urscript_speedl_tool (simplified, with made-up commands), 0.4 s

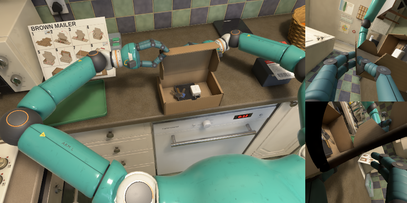R 105 562 642, -91 18 -37, -29 -92 27, 68, tips 0 -43 145, 12 42 147, -12 42 147. L 17 443 563, 99 0 16, 5 95 -29, 0, tips 0 7 145, 12 -7 147, -12 -6 145. Base. Camera 1617, -4 79 62, 100 5 0

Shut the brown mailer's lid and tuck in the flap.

right: speedl(in_tool([0.005, 0.000, 0.002, 0.02, 0.01, -0.13]), a=5)
right: rq_move(117)
right: set_thumb([0.000, 0.000, 0.000])
right: set_index([0.000, 0.000, 0.000])
right: set_middle([0.000, 0.000, 0.000])
left: speedl(in_tool([0.015, 0.027, 0.001, 0.01, 0.00, 0.73]), a=5)
left: rq_move(255)
left: set_thumb([0.000, 0.000, 0.000])
left: set_index([0.000, 0.000, 0.000])
left: set_middle([0.000, 0.000, 0.000])
set_base([0.000, 0.000, 0.000])
